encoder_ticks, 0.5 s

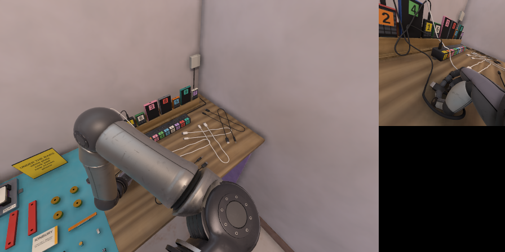R joints 110 6 14 106 -108 -64 -148, 481 -233 849, 52 -17 -84, -17 -98 9, 4, tips 15 27 90, 15 52 92, 6 37 57, -8 34 51. Torso joints 818. Base. Head -63 46. Camera 87 -73 1492, 31 -62 -72, -89 -45 0
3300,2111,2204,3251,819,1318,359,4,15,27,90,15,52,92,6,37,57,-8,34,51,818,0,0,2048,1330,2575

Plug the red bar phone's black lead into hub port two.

3318,2112,2204,3265,825,1317,355,0,16,42,83,17,38,84,6,38,53,-8,36,48,818,0,0,2048,1330,2575
